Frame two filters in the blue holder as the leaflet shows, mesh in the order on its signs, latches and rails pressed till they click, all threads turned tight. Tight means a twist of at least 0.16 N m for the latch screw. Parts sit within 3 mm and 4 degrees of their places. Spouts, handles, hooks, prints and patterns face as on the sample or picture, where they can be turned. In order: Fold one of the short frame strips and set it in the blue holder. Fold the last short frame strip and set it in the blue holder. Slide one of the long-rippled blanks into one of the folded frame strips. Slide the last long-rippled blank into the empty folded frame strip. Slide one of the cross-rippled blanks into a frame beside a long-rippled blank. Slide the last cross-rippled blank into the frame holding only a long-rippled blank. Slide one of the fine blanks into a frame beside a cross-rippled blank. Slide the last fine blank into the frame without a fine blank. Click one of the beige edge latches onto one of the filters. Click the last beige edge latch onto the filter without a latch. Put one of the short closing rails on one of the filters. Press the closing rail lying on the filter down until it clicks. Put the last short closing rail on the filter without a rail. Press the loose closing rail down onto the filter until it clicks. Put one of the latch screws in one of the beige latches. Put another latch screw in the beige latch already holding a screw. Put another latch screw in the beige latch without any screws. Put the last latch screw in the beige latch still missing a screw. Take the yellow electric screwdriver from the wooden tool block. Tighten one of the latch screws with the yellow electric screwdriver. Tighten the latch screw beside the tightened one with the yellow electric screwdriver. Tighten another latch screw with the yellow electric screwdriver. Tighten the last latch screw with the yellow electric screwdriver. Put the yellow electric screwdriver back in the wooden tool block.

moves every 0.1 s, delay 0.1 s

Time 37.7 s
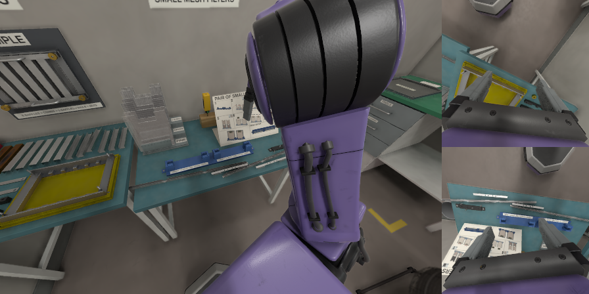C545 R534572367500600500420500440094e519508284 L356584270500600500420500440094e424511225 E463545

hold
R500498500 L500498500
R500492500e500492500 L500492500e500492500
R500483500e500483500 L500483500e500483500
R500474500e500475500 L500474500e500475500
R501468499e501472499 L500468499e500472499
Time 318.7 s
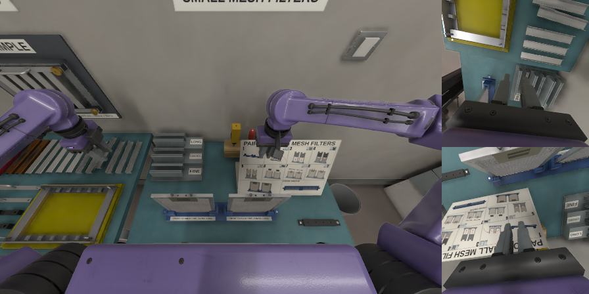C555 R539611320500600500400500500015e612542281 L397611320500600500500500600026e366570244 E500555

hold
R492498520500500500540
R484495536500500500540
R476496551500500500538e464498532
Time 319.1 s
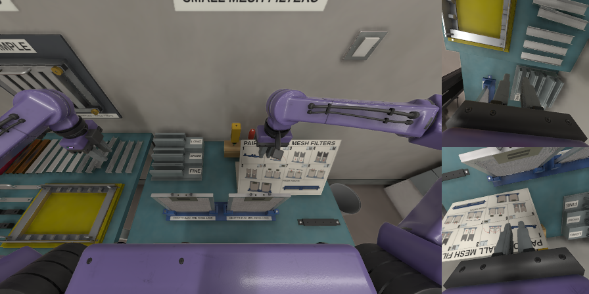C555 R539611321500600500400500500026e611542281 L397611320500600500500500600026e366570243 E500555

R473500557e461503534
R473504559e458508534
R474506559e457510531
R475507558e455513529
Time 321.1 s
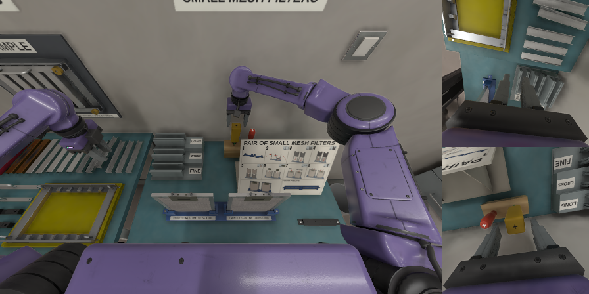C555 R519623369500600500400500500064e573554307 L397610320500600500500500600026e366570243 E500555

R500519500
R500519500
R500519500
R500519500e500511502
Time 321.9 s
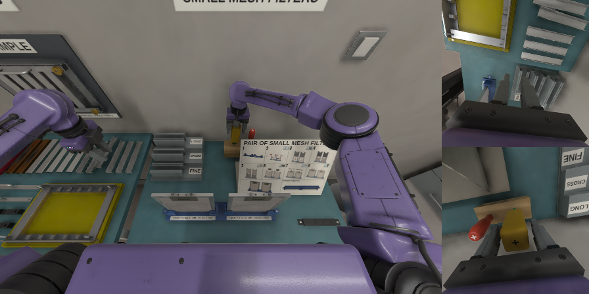C555 R519636369500600500400500499064e572561308 L397611320500600500500500600026e366570243 E500555

R500519500
R500515500
hold
R500504499
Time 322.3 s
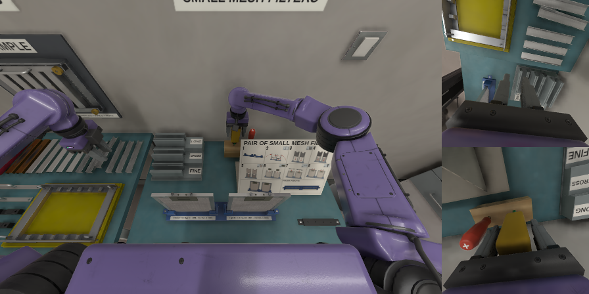C555 R519642369500600500400500500064e571564308 L397611320500600500500500600026e366570243 E500555

hold
hold
hold
R500500500499499500460
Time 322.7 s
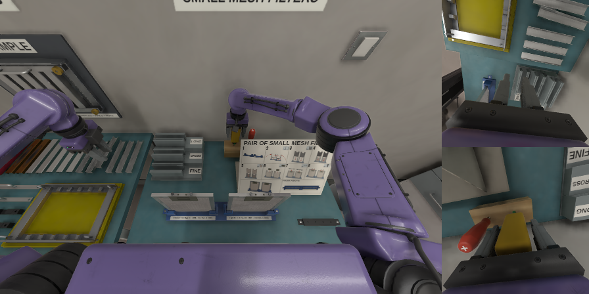C555 R519642369500600500400500500064e571564308 L397611320500600500500500600026e366570243 E500555

R500500500499499500460
R500500500500500500460
R500500500500500500490
R500500500500500500490
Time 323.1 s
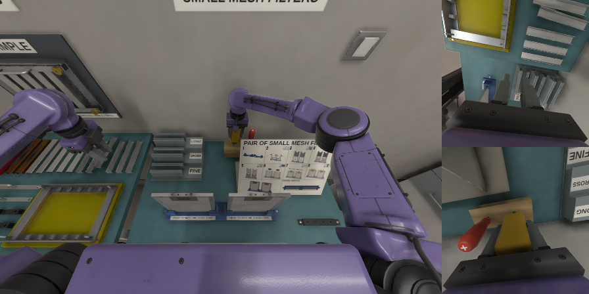C555 R519642369500600499400500499046e571564308 L397611320500600500500500600026e366570243 E500555

R500500500500500500490
hold
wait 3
R501482500
R501464500e506483497
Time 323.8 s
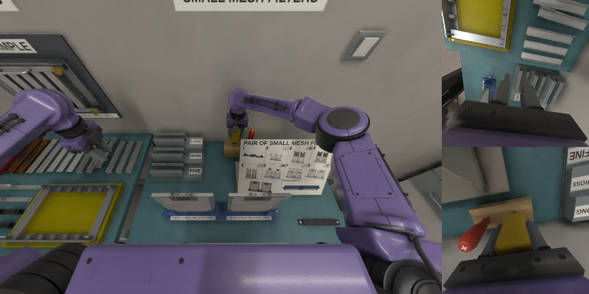C555 R519642369500600499400500499046e571564308 L397611320500600500500500600026e366570243 E500555

R500447500e506476496
R500442500e505476495
R500437500
R500435500
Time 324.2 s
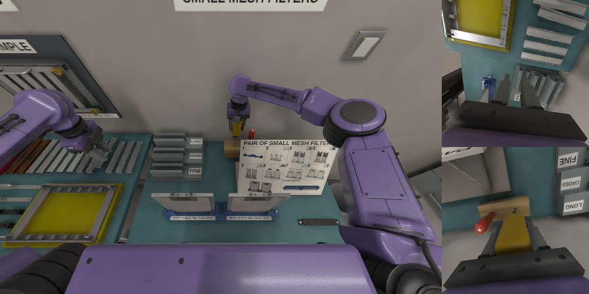C555 R519627369500600500400500499046e573558307 L397611320500600500500500600026e366570243 E500555

R500432500
R500432499e496472492
R501432496e497473491
R502433491e499473490
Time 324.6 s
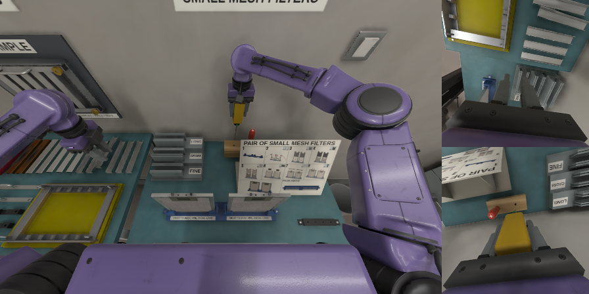C555 R519602369500600499400500499046e572546304 L397611320500600500500500600026e366570243 E500555

R505437482
R507443471
R511453458
R513463448e537473473
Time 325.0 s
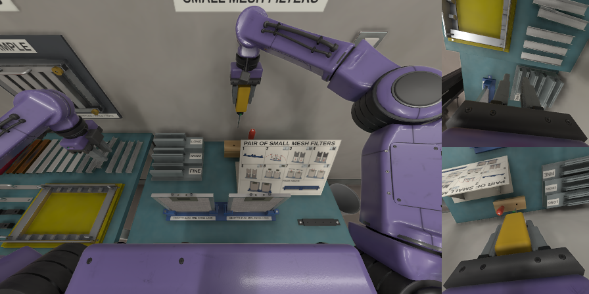C555 R520585363500600500400500499046e574538300 L397611320500600500500500600026e366570243 E500555

R515474441e543478470
R516483438e544483469
R516490436e543487468
R516495435e541490468
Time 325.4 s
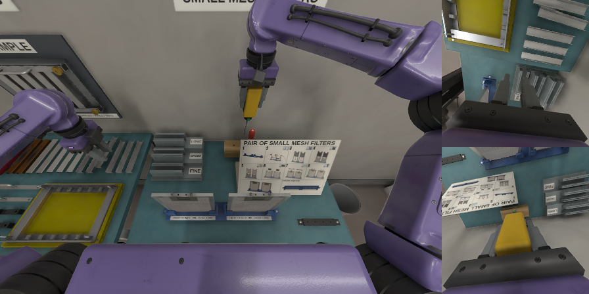C555 R526576341500600500400500499046e591529289 L397611320500600500500500600026e366570243 E500555

R516497434e539493467
R516498434e536496467
R517499434e534498465
R517499434500500500500e532500465
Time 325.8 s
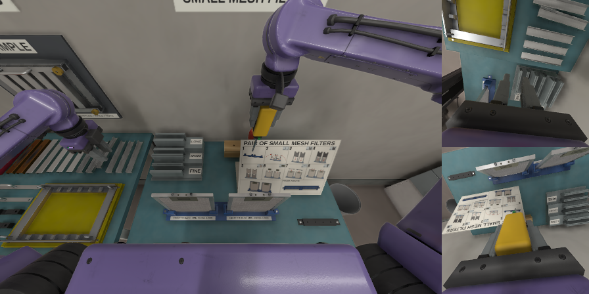C555 R531575320500600500400500499046e603527278 L397611320500600500500500600026e366570243 E500555

R516499434e530502464
R516499434e528504464
R516499435e526506464
R515499439e524507466
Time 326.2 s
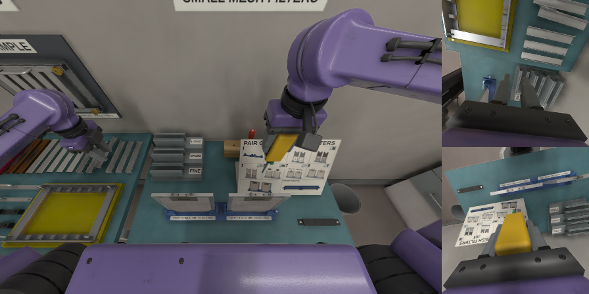C555 R536575298500600501400500499046e614528265 L397611320500600500500500600026e366570243 E500555

R511502456
R506504476
R502506492
R500506499
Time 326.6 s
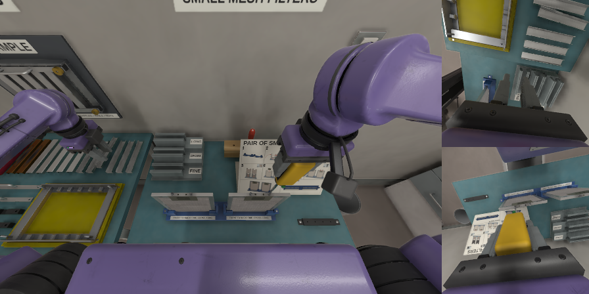C555 R539576287500600501400500499046e618530260 L397611320500600500500500600026e366570243 E500555

hold
hold
hold
hold
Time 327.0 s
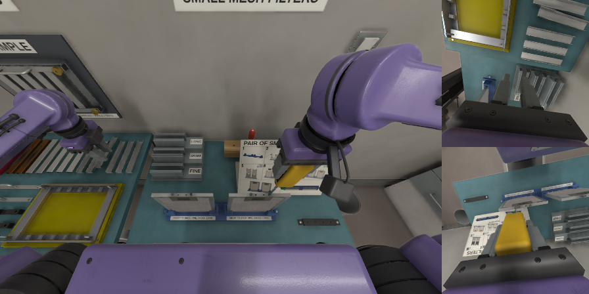C555 R539577287500600500400500499046e618531259 L397611320500600500500500600026e366570243 E500555

hold
hold
R500500500
R500502499
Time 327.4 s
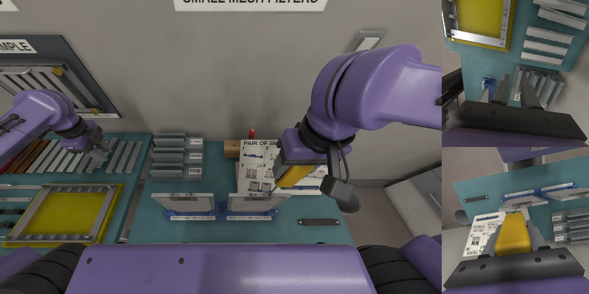C555 R539577287500600500400500499046e618531259 L397611320500600500500500600026e366570243 E500555

R500504499
R500505500
R500505500
R500505500
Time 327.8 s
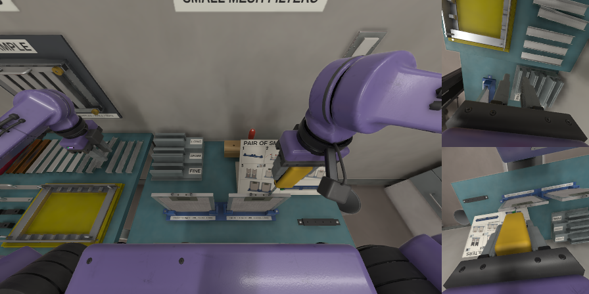C555 R539579287500600500400500499046e618531260 L397611320500600500500500600026e366570243 E500555

R500505499
hold
R500505500
hold
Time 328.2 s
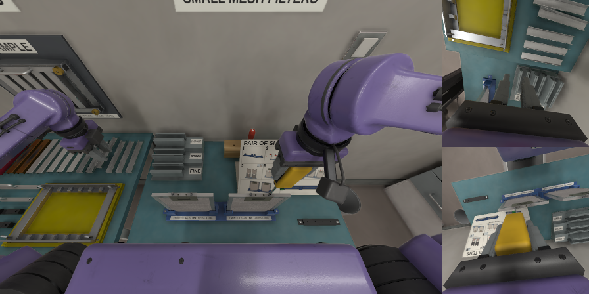C555 R539579287500600501400500499046e619531260 L397611320500600500500500600026e366570243 E500555

hold
hold
hold
hold
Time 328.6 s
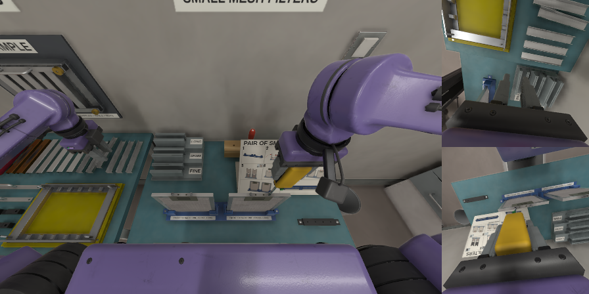C555 R539579287500600501400500499046e618531260 L397611320500600500500500600026e366570243 E500555

hold
R500504500
hold
R500504500
